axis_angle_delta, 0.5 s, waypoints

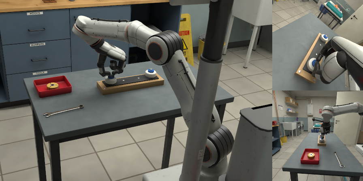R 680 131 71, 1 0 -100, 6 -100 1, 0, tips 25 52 155, 26 79 157, 9 64 90, -14 60 80, -31 59 73. Camera -654 622 791, 79 -37 -49, -39 -92 6

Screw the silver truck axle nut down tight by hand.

position: 0.0 0.0 -0.2; rotation: -0.04 0.19 0.98 5.1; gripper: 0.2; thumb: 0.1 -0.3 0.0; index: 0.0 0.2 0.0; middle: 0.0 0.0 0.1; ring: 0.0 0.0 0.1; little: 0.0 0.0 0.1
